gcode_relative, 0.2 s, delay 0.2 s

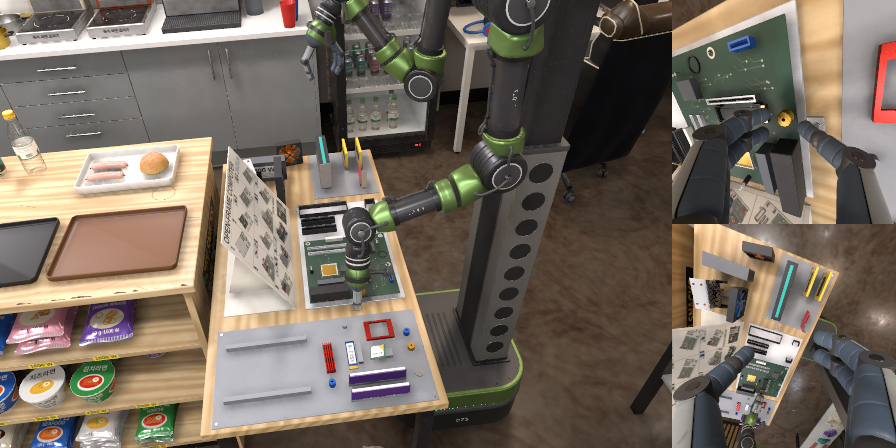R 392 -316 405, 0 0 -100, -91 -41 0, 65, tips 0 -42 145, 12 40 146, -12 40 146. L 365 228 40, -8 -36 -93, 23 90 -37, 30, tips 0 24 146, 12 -24 147, -12 -23 146. Base. Camera 487 1142 1068, -6 -75 -65, -99 11 -4

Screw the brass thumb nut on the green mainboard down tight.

T1 G91 G1 X0.0 Y0.0 Z0.0 A0.0 B0.0 C0.0 S65.4
T2 G91 G1 X0.0 Y0.0 Z0.0 A0.0 B0.0 C0.0 S30.2
